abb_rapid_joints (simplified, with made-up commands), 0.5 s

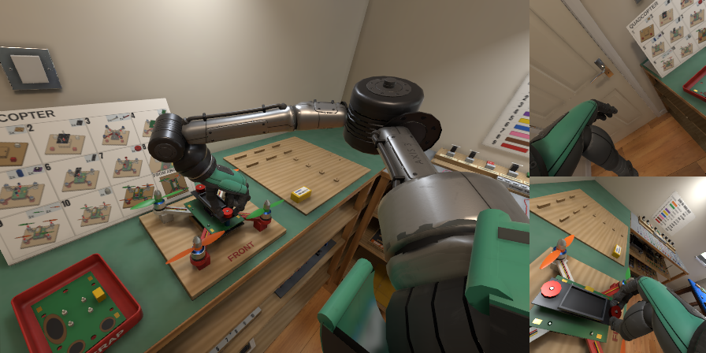R joints 125 53 -119 111 88 -112 156, 439 -304 963, -1 1 -100, -25 -97 0, 16, tips 12 32 124, 24 60 125, 6 65 125, -10 41 58, -21 41 53. L joints 53 75 -14 130 74 -95 42, 433 286 1085, 1 0 -100, -100 1 -1, 96, tips 15 12 123, 21 -106 124, 4 -106 125, -13 -107 122, -28 -104 102. Torso joints 228. Base. Head -46 26. Camera 129 -66 1301, 56 -64 -53, -71 -70 10
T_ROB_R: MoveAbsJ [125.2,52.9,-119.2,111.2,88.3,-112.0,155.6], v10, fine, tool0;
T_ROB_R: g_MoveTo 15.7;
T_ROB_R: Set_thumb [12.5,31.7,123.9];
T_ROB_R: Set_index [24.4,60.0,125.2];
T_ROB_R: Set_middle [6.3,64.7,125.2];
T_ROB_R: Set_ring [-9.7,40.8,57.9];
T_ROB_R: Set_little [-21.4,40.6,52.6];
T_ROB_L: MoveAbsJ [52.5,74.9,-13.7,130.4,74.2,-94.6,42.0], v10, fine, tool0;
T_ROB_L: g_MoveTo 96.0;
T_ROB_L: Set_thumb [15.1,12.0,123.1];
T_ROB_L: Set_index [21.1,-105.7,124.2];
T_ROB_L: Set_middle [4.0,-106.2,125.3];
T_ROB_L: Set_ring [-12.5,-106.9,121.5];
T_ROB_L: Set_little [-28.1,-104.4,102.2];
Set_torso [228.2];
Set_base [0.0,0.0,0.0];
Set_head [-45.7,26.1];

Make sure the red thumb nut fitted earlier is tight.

T_ROB_R: MoveAbsJ [127.3,50.0,-122.7,107.2,95.2,-111.6,163.6], v40, fine, tool0;
T_ROB_R: g_MoveTo 0.0;
T_ROB_R: Set_thumb [19.7,51.2,117.1];
T_ROB_R: Set_index [22.5,52.0,122.1];
T_ROB_R: Set_middle [5.8,53.6,121.1];
T_ROB_R: Set_ring [-10.7,42.3,56.0];
T_ROB_R: Set_little [-21.3,41.5,51.4];
T_ROB_L: MoveAbsJ [52.4,75.0,-13.5,130.4,74.4,-94.5,42.0], v10, fine, tool0;
Set_base [-0.2,0.0,0.0];
Set_head [-45.6,26.1];
